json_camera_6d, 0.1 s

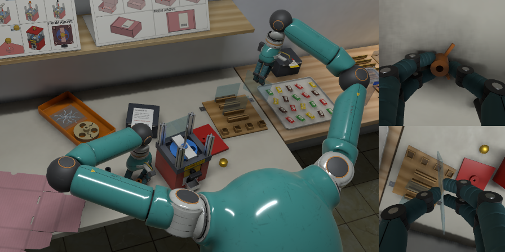R 255 -165 1661, -16 73 66, -60 46 -65, 0, tips 0 -8 145, 12 7 146, -12 7 146. L -177 190 1618, -12 70 71, -80 35 -48, 13, tips 0 15 145, 12 -16 147, -12 -14 147. Base. Camera 1318, 12 -70 -70
{"right": {"position": [0.255, -0.165, 1.661], "rotation": [0.785, 0.500, -0.365, -0.598, 0.462, -0.655], "gripper": 0.000, "thumb": [0.000, -0.008, 0.145], "index": [0.012, 0.007, 0.146], "middle": [-0.012, 0.007, 0.146]}, "left": {"position": [-0.177, 0.190, 1.618], "rotation": [0.584, 0.624, -0.519, -0.803, 0.351, -0.481], "gripper": 0.013, "thumb": [0.000, 0.015, 0.145], "index": [0.012, -0.016, 0.147], "middle": [-0.012, -0.014, 0.147]}, "base": [0.000, 0.000, 0.000]}

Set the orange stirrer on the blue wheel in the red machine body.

{"right": {"position": [0.255, -0.165, 1.660], "rotation": [0.785, 0.501, -0.365, -0.598, 0.462, -0.655], "gripper": 0.000, "thumb": [0.000, 0.007, 0.138], "index": [0.012, -0.004, 0.141], "middle": [-0.012, -0.007, 0.139]}, "left": {"position": [-0.177, 0.188, 1.616], "rotation": [0.584, 0.624, -0.519, -0.803, 0.351, -0.481], "gripper": 0.000, "thumb": [0.000, 0.008, 0.143], "index": [0.012, -0.008, 0.144], "middle": [-0.012, -0.010, 0.145]}, "base": [0.000, 0.000, 0.000]}
